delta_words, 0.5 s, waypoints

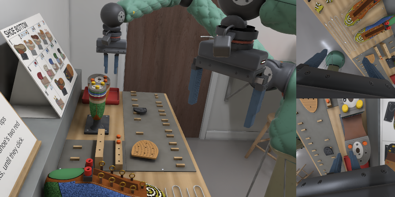R -116 325 1001, 1 100 -1, -99 1 -11, 25. L 158 206 461, 0 100 0, -74 0 68, 110. Camera 524, 4 40 92, 100 -10 0

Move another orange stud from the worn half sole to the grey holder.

R left 24 down 32 away 26 ccw 1 L right 0 tipaway 0
